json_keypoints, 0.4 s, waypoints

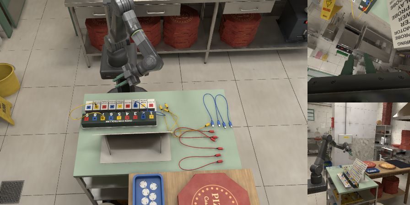R 552 49 410, 10 -84 -53, 83 36 -42, 25. Base. Camera 1491 225 1536, -58 1 -81, 3 100 -1
{"arm": {"points": [539.8, 150.4, 473.3, 533.3, 41.2, 419.1, 570.5, 57.4, 400.5]}, "base": [0.0, 0.0, 0.000]}

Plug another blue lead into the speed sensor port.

{"arm": {"points": [508.7, 250.0, 449.8, 524.5, 131.0, 427.3, 545.6, 148.8, 392.3]}, "base": [0.0, -0.1, -0.001]}
